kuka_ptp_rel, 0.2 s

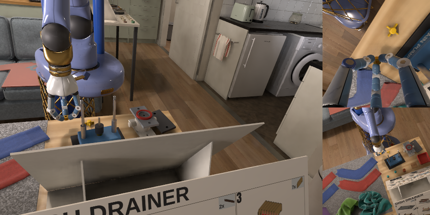R joints 33 20 2 130 -1 30 -16, 352 -184 853, 0 0 -100, 97 -26 0, 12, tips 0 -12 146, 13 7 146, -13 7 146. Torso joints 503. Base. Camera 980 -381 1285, -61 61 -52, 65 75 12

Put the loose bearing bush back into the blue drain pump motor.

PTP_REL {A1 -1.17, A2 -5.35, A3 0.32, A4 -3.31, A5 0.31, A6 8.68, A7 1.19}
GRIP(0.2)
